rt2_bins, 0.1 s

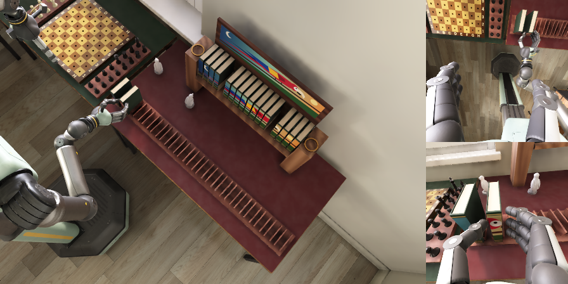R 536 4 125, 91 0 -42, 0 -100 0, 32, tips 0 -26 145, 23 24 147, 0 24 147, -23 24 147. L 434 191 507, 0 0 -100, 0 -100 0, 126, tips 0 76 145, 23 -74 147, 0 -74 147, -23 -74 147. Base. Camera 300 -662 1552, 26 16 -95, 67 -74 6

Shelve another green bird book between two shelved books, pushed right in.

0 133 128 128 128 128 128 191 128 128 128 128 128 128 128 128 128 128 128 128 128 128 128 128 128 128 0 128 128 128 128 128 128 128 128 128 128 128 128 128 128 128
